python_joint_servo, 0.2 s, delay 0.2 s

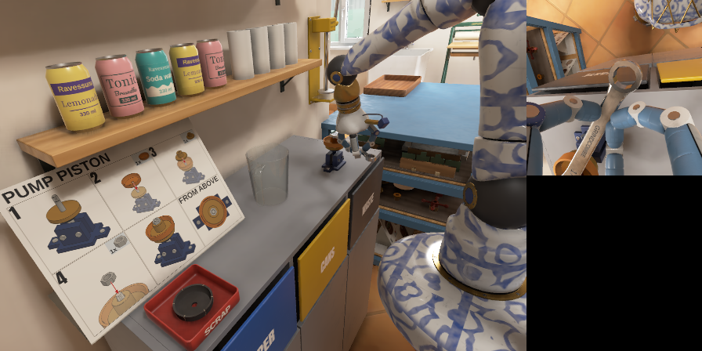R joints 57 14 47 114 -31 63 -50, 402 -171 103, -10 -27 -96, 56 78 -28, 7, tips 0 -23 134, 5 2 133, -4 3 132. Torso joints 511. Base. Camera 62 588 485, 61 -64 -48, -75 -66 -8
arm.servo_j([0.997, 0.244, 0.823, 1.996, -0.533, 1.094, -0.869])
arm.gripper.move(0.007)
arm.move_thumb(0.000, -0.023, 0.134)
arm.move_index(0.005, 0.002, 0.133)
arm.move_middle(-0.004, 0.003, 0.132)
torso.move(0.511)
base.move(0.000, 0.000, 0.000)

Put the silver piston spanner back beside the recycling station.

arm.servo_j([0.955, 0.271, 0.820, 1.964, -0.524, 1.127, -0.787])
arm.gripper.move(0.014)
arm.move_thumb(0.000, 0.002, 0.116)
arm.move_index(-0.019, -0.011, 0.104)
arm.move_middle(0.019, -0.010, 0.104)
